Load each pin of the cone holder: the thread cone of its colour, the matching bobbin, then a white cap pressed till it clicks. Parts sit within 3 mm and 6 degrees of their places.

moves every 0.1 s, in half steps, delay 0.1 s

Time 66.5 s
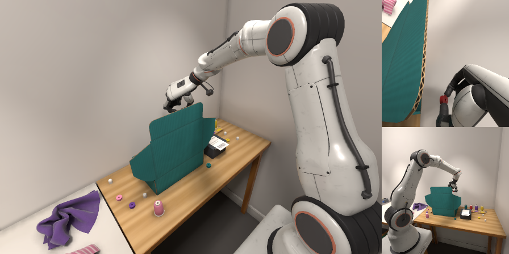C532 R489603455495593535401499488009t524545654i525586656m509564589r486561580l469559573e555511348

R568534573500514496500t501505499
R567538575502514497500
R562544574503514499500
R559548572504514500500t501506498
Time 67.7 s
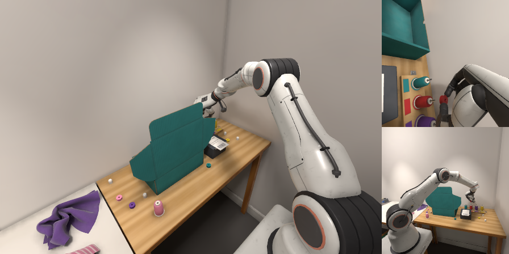C532 R519638494505592539401500512009t525545655i525586656m509564589r486561580l469559573e561538374

R497512498
Rt501504498i501496499
Rt501502499i500498500m500500501r499500501l501500501
Rm500499503r500499502l501499502
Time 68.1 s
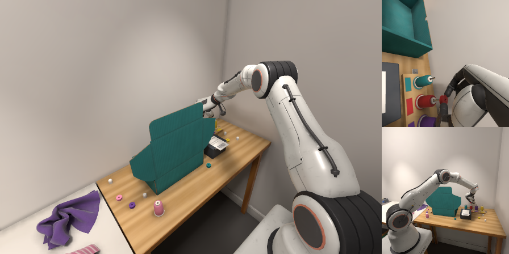C532 R518641494505592540401500512009t525545655i525586656m509564590r486561580l469559573e561539375

R499498497m500499504r500499503l501499503
R499506497503500499500
R498512496506500499500
R497516498506500499500
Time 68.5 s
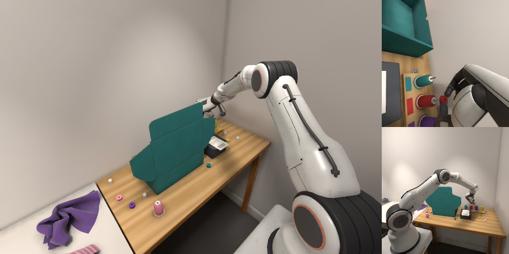C532 R518643494506591542401500512009t525545655i525587657m509563593r486560583l469558576e561539375

R498516499t500503499m500500501r500500501l501499501
R501520498
R501520498
R499518497
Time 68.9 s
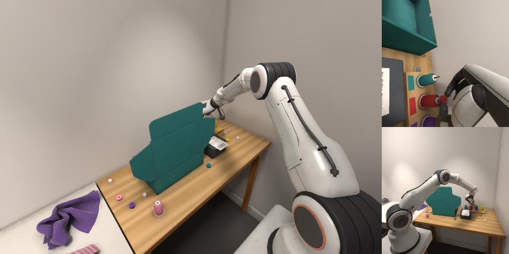C532 R518647495506590543401501512009t525545655i525587657m509563594r486560584l470557576e560540376

R499516497
hold
R501502498
Rt500503499i501497498
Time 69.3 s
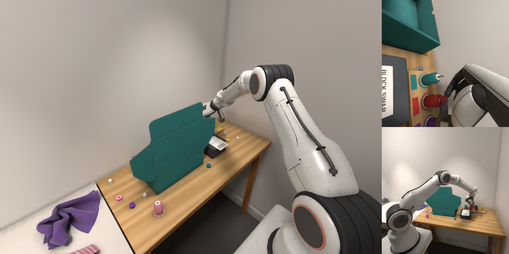C532 R518650495506590543401501512009t525544655i525587657m509563594r486560584l470557576e560542377

Rm500500501
R499498497t500502499i500498499
R499496497t500501500i500499500m500500499
Rt500499500i499501501m500500499
